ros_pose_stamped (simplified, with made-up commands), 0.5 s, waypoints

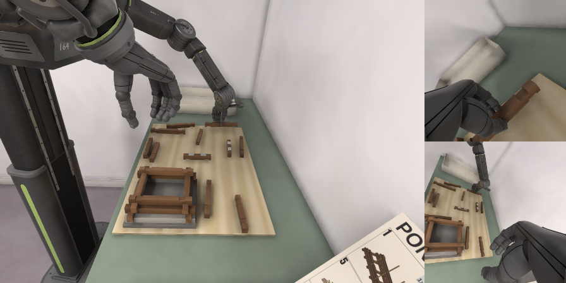R 425 -310 397, 0 0 -100, 50 86 0, 28, tips 12 19 105, 17 60 106, 3 60 105, -11 60 103, -23 62 91. L 511 390 55, 1 0 -100, 19 -98 0, 13, tips 13 -26 105, 17 -52 106, 3 -52 105, -11 -50 103, -23 -46 92. Base. Camera 557 -619 556, -7 85 -52, 99 13 8
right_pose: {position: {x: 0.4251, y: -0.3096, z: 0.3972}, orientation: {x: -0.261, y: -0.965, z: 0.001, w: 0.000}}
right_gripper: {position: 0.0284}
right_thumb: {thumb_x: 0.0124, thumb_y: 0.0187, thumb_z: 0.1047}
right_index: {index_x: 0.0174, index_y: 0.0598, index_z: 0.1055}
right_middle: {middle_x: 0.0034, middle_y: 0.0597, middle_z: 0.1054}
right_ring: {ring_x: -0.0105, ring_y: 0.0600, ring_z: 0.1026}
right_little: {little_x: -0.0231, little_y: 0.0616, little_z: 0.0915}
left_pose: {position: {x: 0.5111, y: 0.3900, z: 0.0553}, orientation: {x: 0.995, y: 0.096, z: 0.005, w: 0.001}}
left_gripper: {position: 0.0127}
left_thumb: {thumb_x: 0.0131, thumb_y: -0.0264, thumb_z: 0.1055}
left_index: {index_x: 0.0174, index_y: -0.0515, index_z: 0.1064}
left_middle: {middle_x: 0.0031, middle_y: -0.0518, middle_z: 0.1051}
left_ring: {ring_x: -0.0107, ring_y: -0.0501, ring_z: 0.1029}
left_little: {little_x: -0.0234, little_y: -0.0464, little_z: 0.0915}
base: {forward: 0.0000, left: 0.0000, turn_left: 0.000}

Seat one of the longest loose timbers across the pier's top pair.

right_pose: {position: {x: 0.4250, y: -0.3104, z: 0.3970}, orientation: {x: -0.261, y: -0.965, z: 0.001, w: 0.000}}
right_gripper: {position: 0.0283}
right_thumb: {thumb_x: 0.0126, thumb_y: 0.0182, thumb_z: 0.1047}
right_middle: {middle_x: 0.0035, middle_y: 0.0597, middle_z: 0.1054}
right_ring: {ring_x: -0.0105, ring_y: 0.0606, ring_z: 0.1026}
right_little: {little_x: -0.0230, little_y: 0.0618, little_z: 0.0915}
left_pose: {position: {x: 0.5250, y: 0.1978, z: 0.1108}, orientation: {x: 0.977, y: -0.214, z: 0.003, w: 0.000}}
left_gripper: {position: 0.0000}
left_thumb: {thumb_x: 0.0129, thumb_y: -0.0327, thumb_z: 0.1039}
left_index: {index_x: 0.0173, index_y: -0.0479, index_z: 0.1052}
left_middle: {middle_x: 0.0032, middle_y: -0.0511, middle_z: 0.1056}
left_ring: {ring_x: -0.0104, ring_y: -0.0485, ring_z: 0.1019}
left_little: {little_x: -0.0234, little_y: -0.0471, little_z: 0.0915}
base: {forward: -0.0001, left: 0.0000, turn_left: 0.000}
